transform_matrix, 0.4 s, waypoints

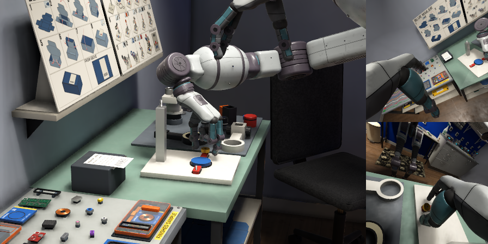R 743 6 48, 0 -1 -100, -87 50 -1, 34, tips 21 21 153, 21 95 154, 9 54 93. L 567 445 426, 0 0 -100, -100 0 0, 119, tips 22 14 152, 30 -130 154, 6 -130 154. Base. Camera 436 1716 662, 21 -93 -30, -98 -22 1
right matrix: -0.498 -0.867 0.002 0.743 -0.867 0.498 -0.007 0.006 0.005 -0.005 -1.000 0.048; gripper: 0.034; thumb: 0.021 0.021 0.153; index: 0.021 0.095 0.154; middle: 0.009 0.054 0.093
left matrix: -0.001 -1.000 0.002 0.567 -1.000 0.001 -0.002 0.445 0.002 -0.002 -1.000 0.426; gripper: 0.119; thumb: 0.022 0.014 0.152; index: 0.030 -0.130 0.154; middle: 0.006 -0.130 0.154
base: 0.000 0.000 0.000

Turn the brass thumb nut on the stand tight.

right matrix: -0.500 -0.866 0.003 0.744 -0.866 0.500 -0.009 0.006 0.006 -0.007 -1.000 0.048; gripper: 0.026; thumb: 0.021 0.027 0.153; index: 0.021 0.091 0.154
left matrix: 0.000 -1.000 0.000 0.567 -1.000 0.000 0.000 0.444 0.000 0.000 -1.000 0.427
base: 0.001 0.000 0.000
